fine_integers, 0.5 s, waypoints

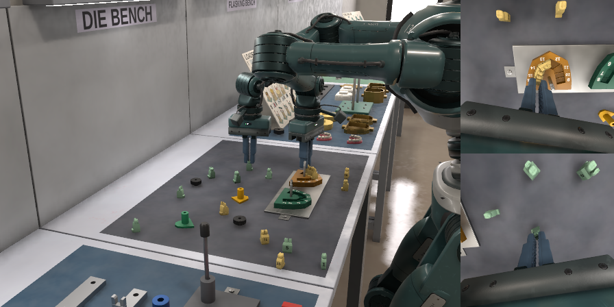R 513 -43 894, 0 0 -100, 99 14 0, 6. L 350 -20 909, 0 1 -100, 24 97 1, 7. Base. Camera 100 1180 1355, 34 -88 -33, -93 -36 -1
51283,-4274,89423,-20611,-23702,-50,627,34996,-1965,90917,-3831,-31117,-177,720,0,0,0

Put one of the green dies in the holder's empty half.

51288,-4271,89436,-20608,-23709,-62,0,34992,-1966,90686,-3836,-31118,-199,1720,4,-8,-1
